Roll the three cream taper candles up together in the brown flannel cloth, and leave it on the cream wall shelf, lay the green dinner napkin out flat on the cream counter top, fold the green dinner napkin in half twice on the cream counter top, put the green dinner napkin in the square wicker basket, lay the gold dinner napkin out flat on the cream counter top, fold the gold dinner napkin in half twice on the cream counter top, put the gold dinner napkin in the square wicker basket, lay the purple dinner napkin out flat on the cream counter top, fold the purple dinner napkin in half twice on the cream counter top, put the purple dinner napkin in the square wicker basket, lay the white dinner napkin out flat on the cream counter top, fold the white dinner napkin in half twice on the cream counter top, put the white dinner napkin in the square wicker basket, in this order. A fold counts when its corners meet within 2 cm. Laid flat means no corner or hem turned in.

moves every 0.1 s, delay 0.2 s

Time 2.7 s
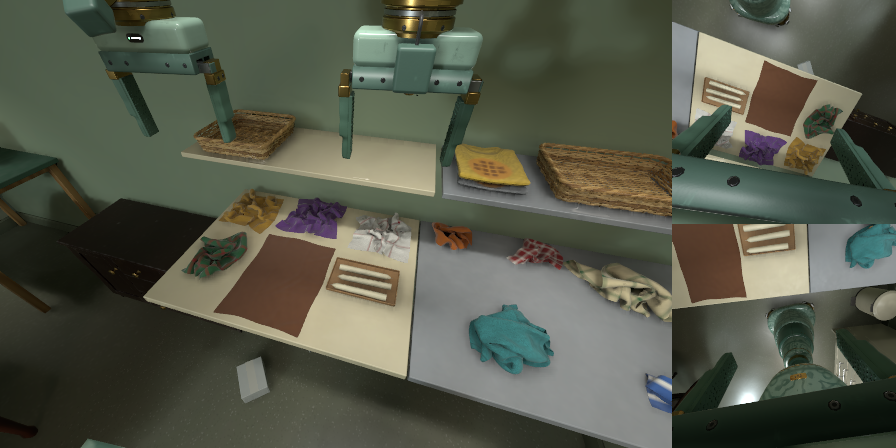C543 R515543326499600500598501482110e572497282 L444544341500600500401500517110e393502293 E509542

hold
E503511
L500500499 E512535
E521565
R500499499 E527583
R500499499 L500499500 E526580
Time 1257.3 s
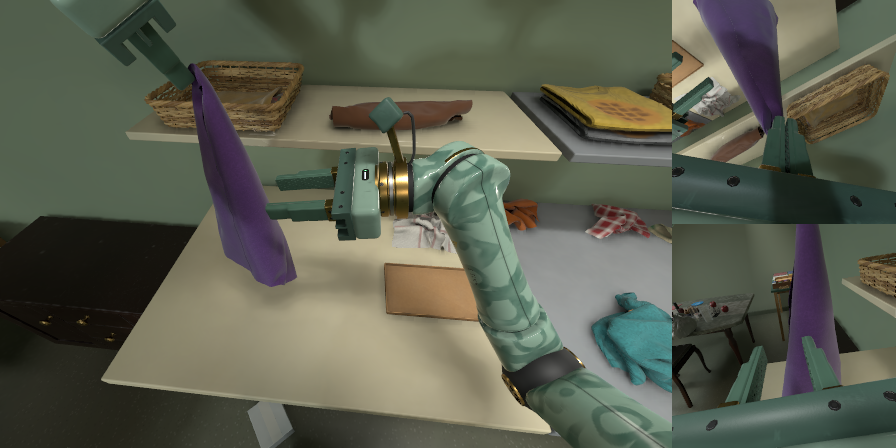C546 R477557316402517513512491599040e565601275 L455527327507581558433461563002e384496274 E506546

hold
hold
hold
hold
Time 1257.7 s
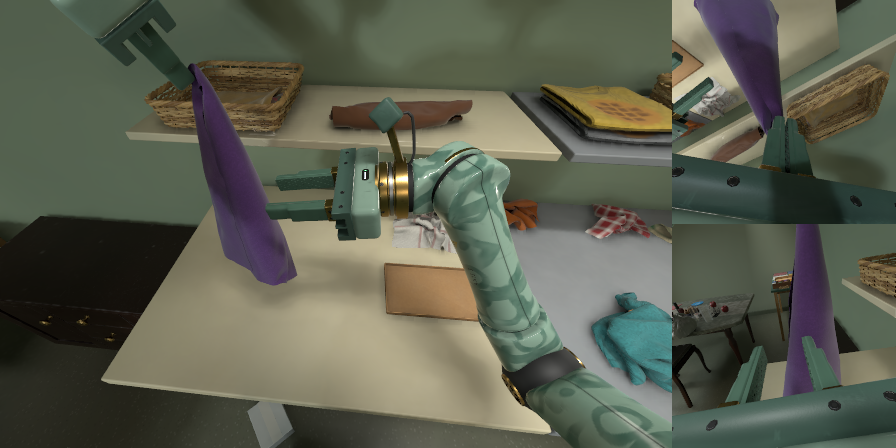C546 R477557316402517513512491599040e565601275 L456527327507581558433461563002e384496274 E506546

hold
hold
hold
hold
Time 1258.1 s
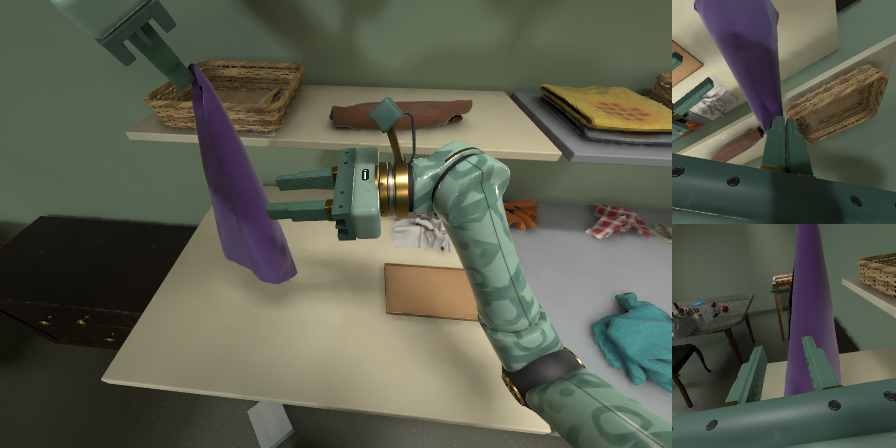C546 R477557316402517513512491599040e565601275 L455527327507581558433461563002e384496274 E506546

hold
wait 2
R500504499
R500509499500500500503
R500516499
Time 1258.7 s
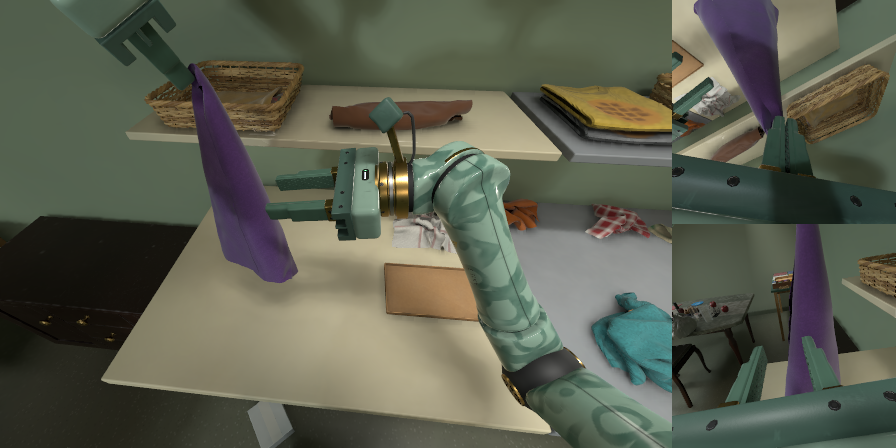C546 R477557316402517513512491599040e565601275 L456527327507581558433461563002e384496274 E506546

R500523499500500500503
R500530498e498516479
R500534498e497517476
R500536498e498516475
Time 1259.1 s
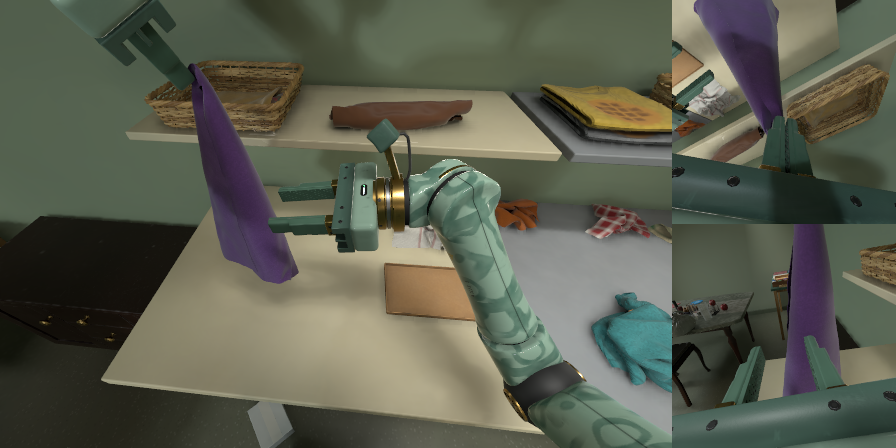C546 R477564316402517513512491599045e565605270 L456527327507581558433461563002e384496274 E506546

R500538498e498514475
R500537498e498512476
R500535499500500500504e498510479
R500532499e498508482
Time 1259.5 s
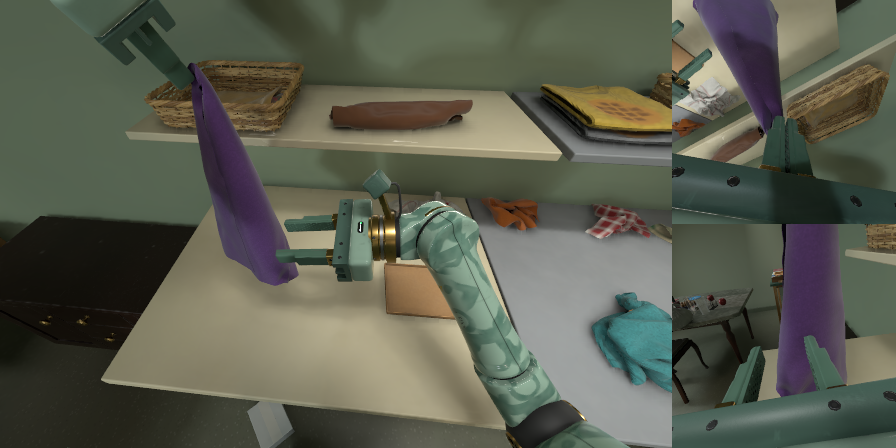C546 R477580315402517513512491599045e564612259 L455527327507581558433461563002e384496274 E506546

R500527499e498506486
R500519499e498503490
R500512499
hold
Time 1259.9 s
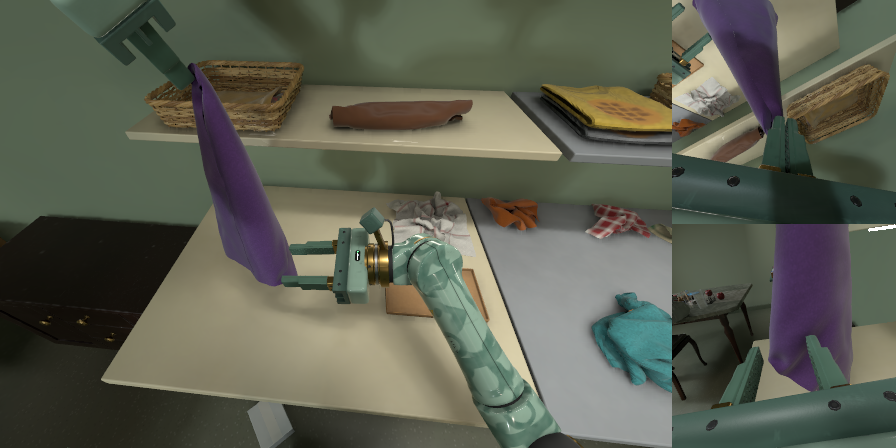C546 R477594315402517513511491599049e563616251 L455527327507581558433461563002e384496274 E506546

R500501500
hold
hold
hold
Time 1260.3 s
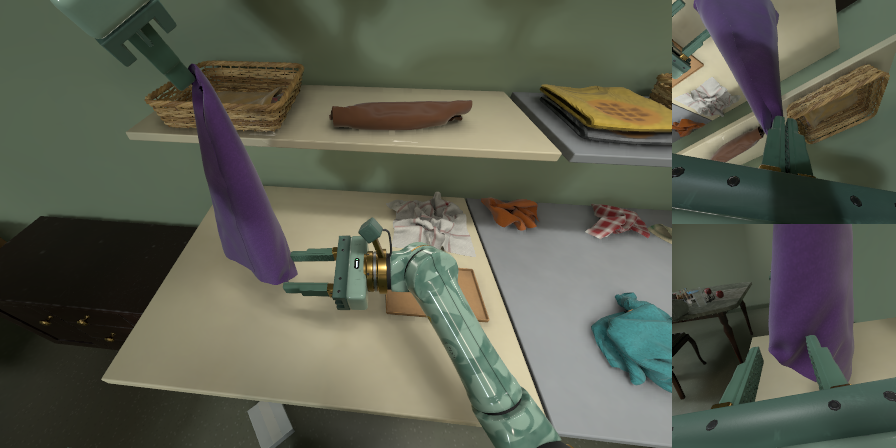C546 R477597315402517513512491599049e562616249 L456527327507581558433461563002e384496274 E506546

hold
hold
hold
R499500494500504500500
R498500487500509500500
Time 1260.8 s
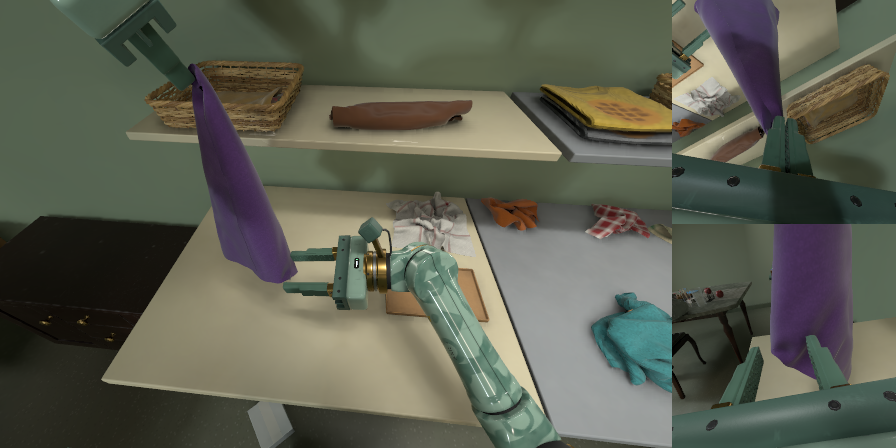C546 R477597315402517513512491599049e562616249 L455527327507581558433461563002e384496274 E506546

R497499480500513500500
R497499476500514500500
R497499479500514500500e481507454
R496499486500512500500e478504462
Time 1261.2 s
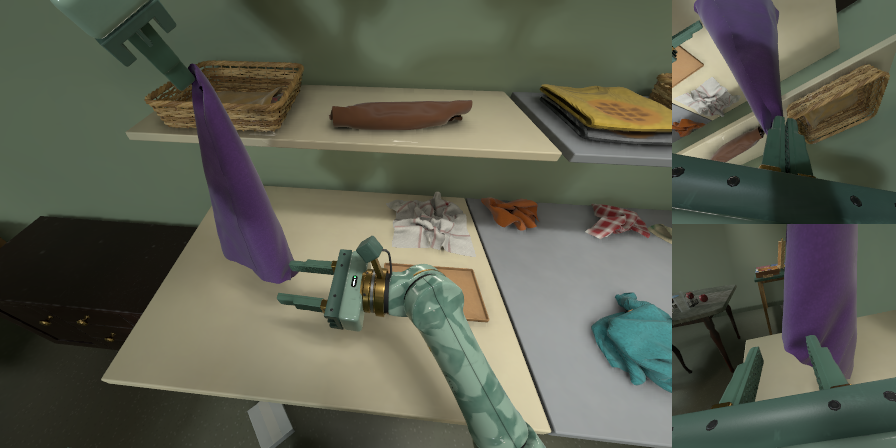C546 R476597308405518527525491596049e560619240 L456527327507581558433461563002e384496274 E506546

R490499494e480501480
R483500499
R476500502500500500500e484499505
R473499504e490499513
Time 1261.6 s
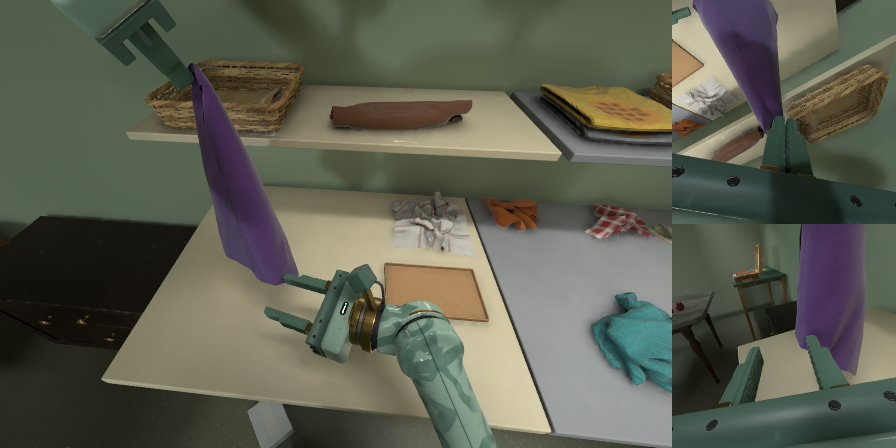C546 R472597304410517539538491592049e552621225 L455527327507581558433461563002e384496274 E506546

R475499503e497499517
R481499503e501499516
R491500505e501499512
R498500506e501499508
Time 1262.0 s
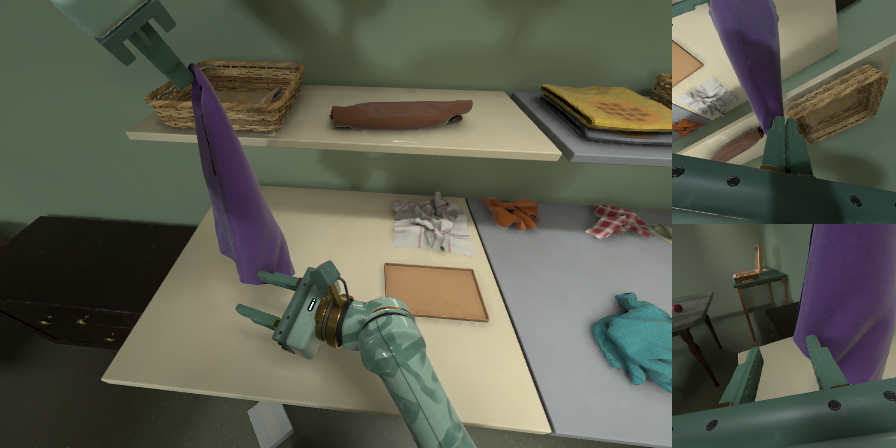C546 R462597305410517539538491592049e547620229 L456527327507581558433461563002e384496274 E506546

R500500509
R501500512
R501499514
R501500514
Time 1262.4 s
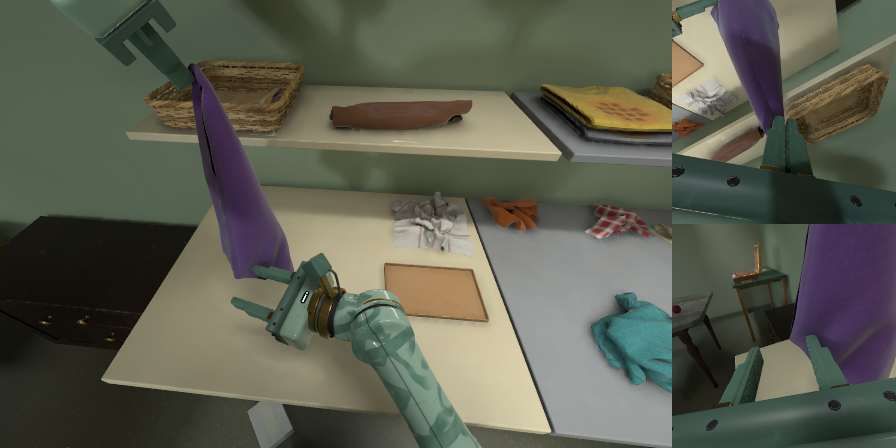C546 R460597309410517539538491592049e547620234 L456527327507581558433461563002e384496274 E506546

R501499513
R501500512
R501500509
R501500506
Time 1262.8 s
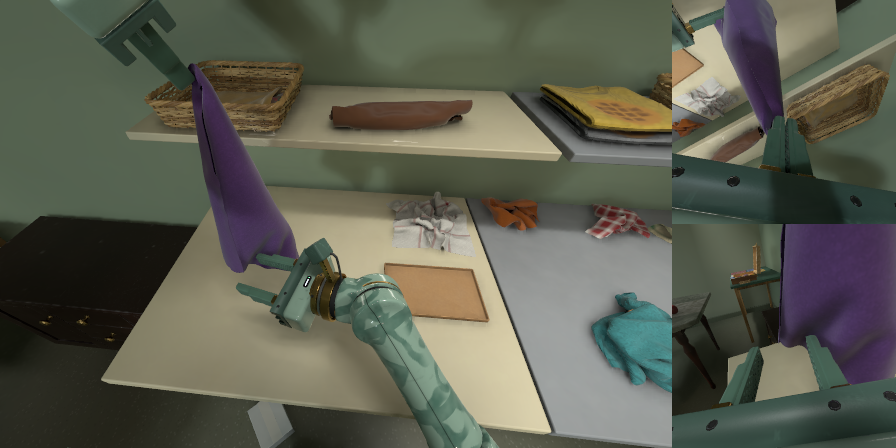C546 R461597315410517539538491592049e548619240 L456527327507581558433461563002e384496274 E506546

hold
hold
hold
hold
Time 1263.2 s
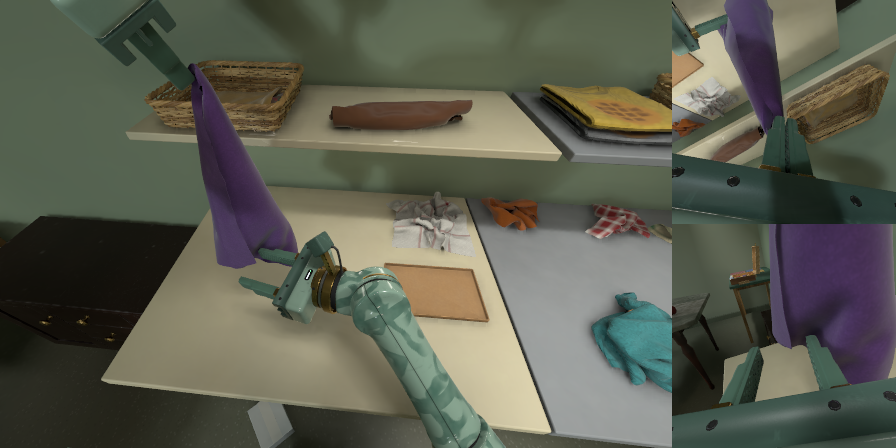C546 R461597317410517539538491592049e548618242 L455527327507581558433461563002e384496274 E506546

hold
hold
hold
hold
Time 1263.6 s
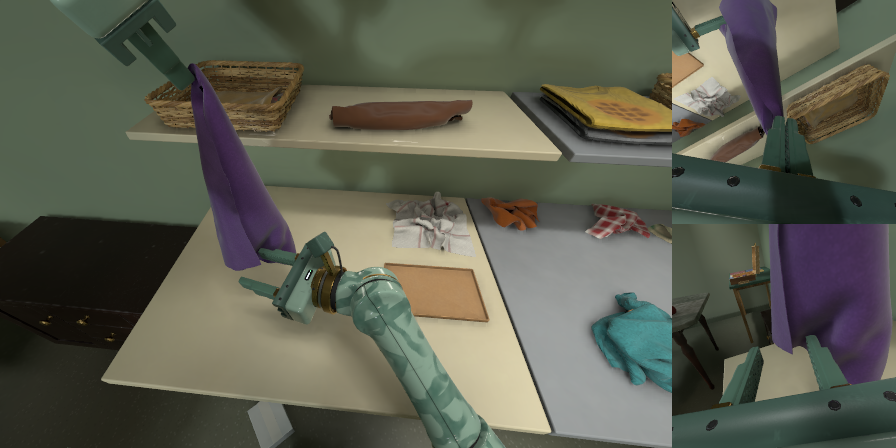C546 R461597317410517539538491592049e548618242 L455527327507581558433461563002e384496274 E506546

R500499500
hold
hold
hold
hold
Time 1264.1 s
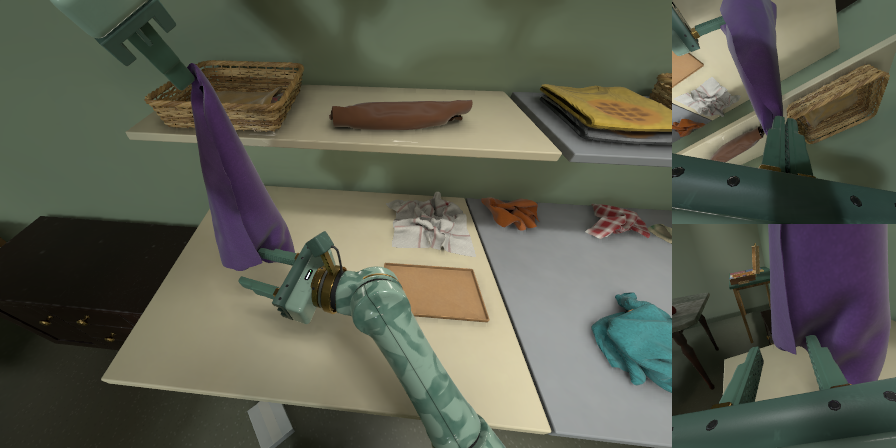C546 R461597317410517539538491592049e548618242 L456527327507581558433461563002e384496274 E506546

hold
hold
hold
hold
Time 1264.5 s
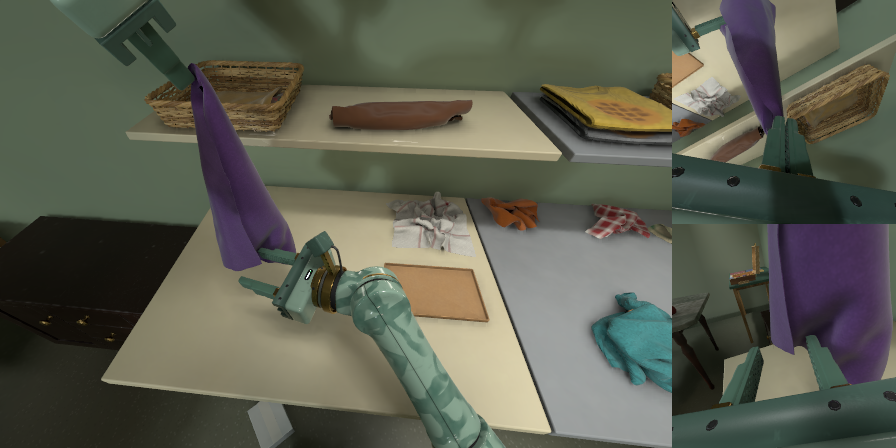C546 R461597317410517539538491592049e548618242 L456527327507581558433461563002e384496274 E506546

hold
hold
hold
hold
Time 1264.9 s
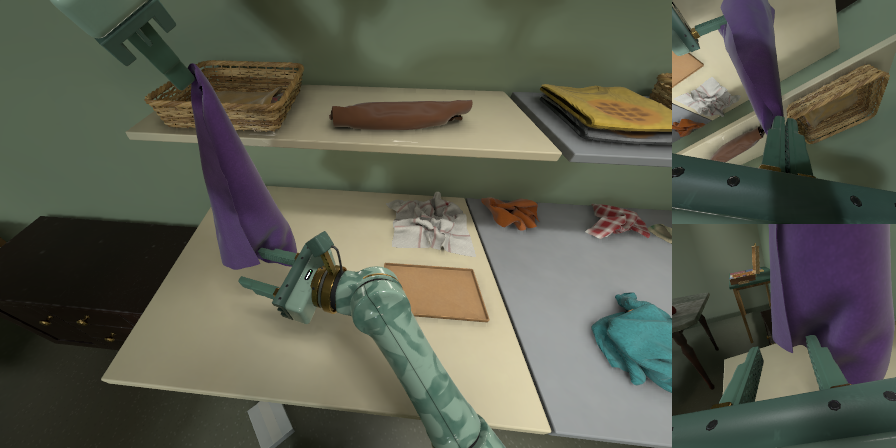C546 R461597317410517539538491592049e548618242 L456527327507581558433461563002e384496274 E506546

hold
hold
hold
hold
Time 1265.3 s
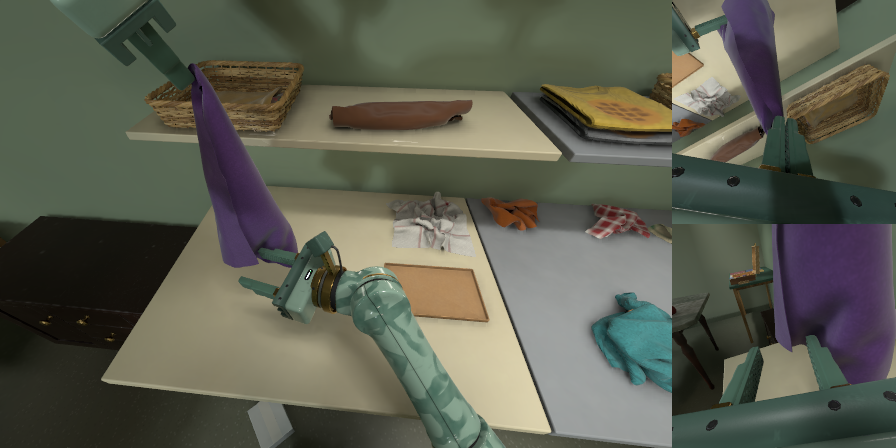C546 R461597317410517539538491592049e548618242 L456527327507581558433461563002e384496274 E506546

hold
R498498500
R495496501
R494495501
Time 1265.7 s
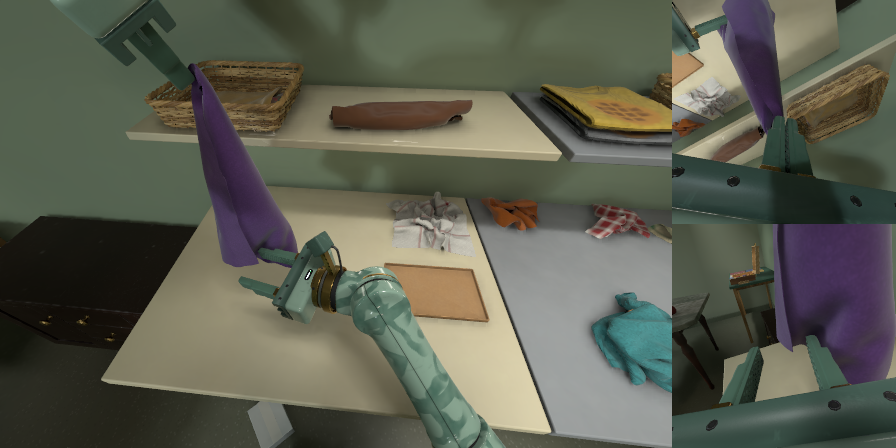C546 R461597317410517539538491592049e548618242 L456527327507581558433461563002e384496274 E506546

R495495502500500500485
R497497502
R499499501500500500483
hold
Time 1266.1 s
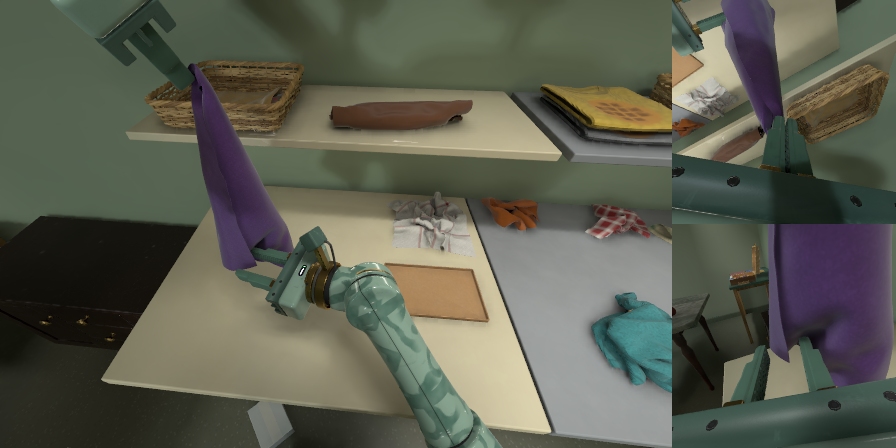C546 R459595318410518539538491592034e546618244 L456527327507581558433461563002e384496274 E506546

R500499501500500500492
R500499501500500500492
R501500501500500500495
R501500500
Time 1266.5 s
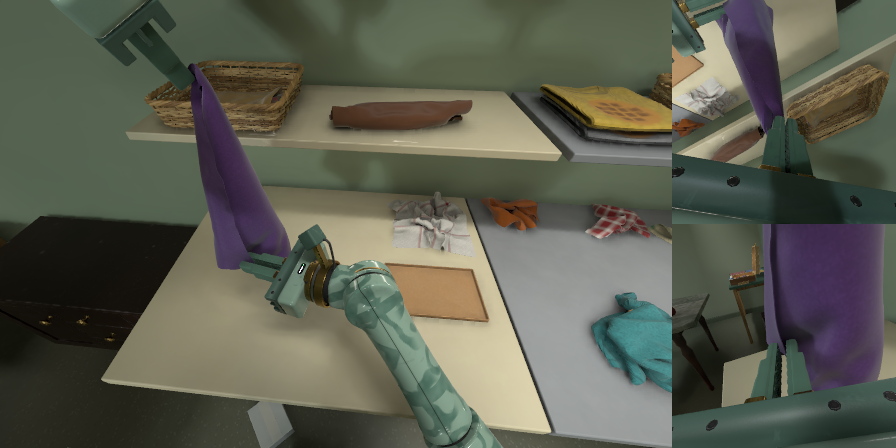C546 R458595319410518539538491592008e546618244 L456527327507581558433461563002e384496274 E506546

hold
hold
hold
hold
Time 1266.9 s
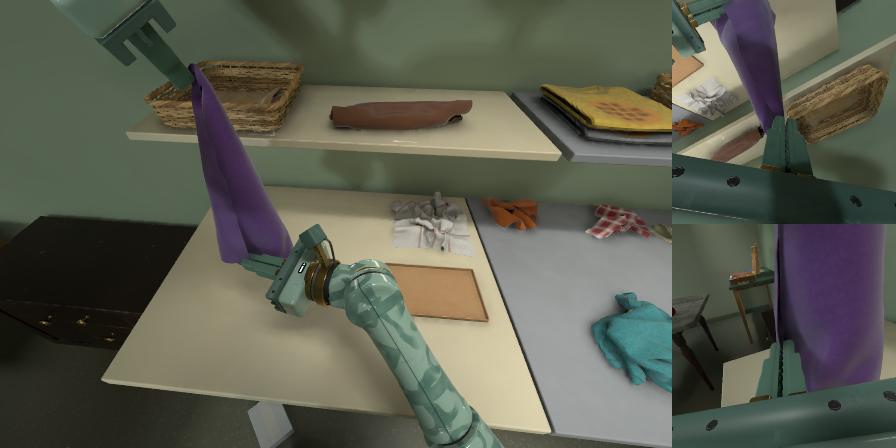C546 R459595319410518539538491592002e546618245 L456527327507581558433461563002e384496274 E506546

hold
hold
hold
hold
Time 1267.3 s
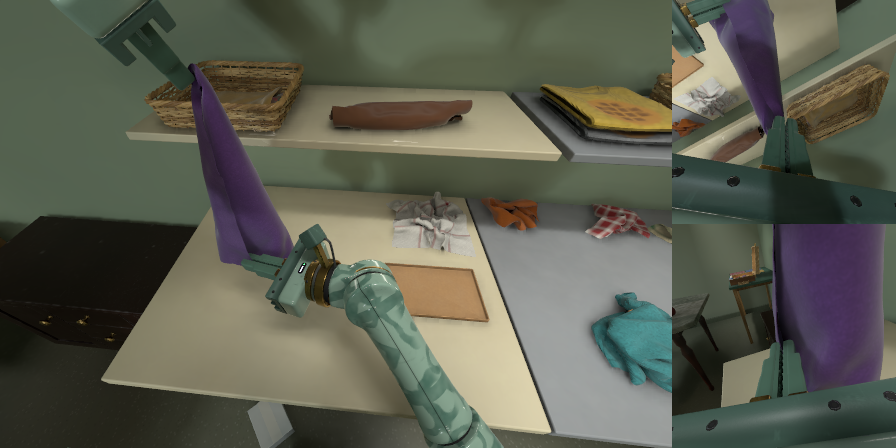C546 R459595319410518539538491592002e546618245 L456527327507581558433461563002e384496274 E506546

hold
hold
hold
hold
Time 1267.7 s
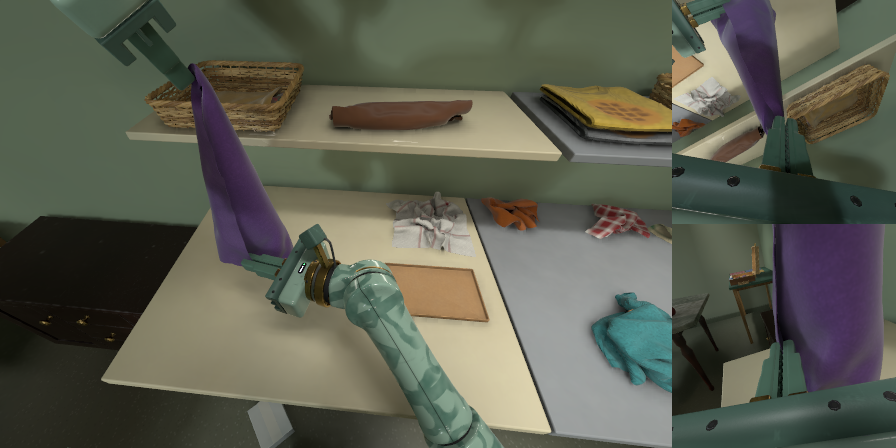C546 R459595319410518539538491592002e546618245 L456527327507581558433461563002e384496274 E506546

hold
hold
hold
hold
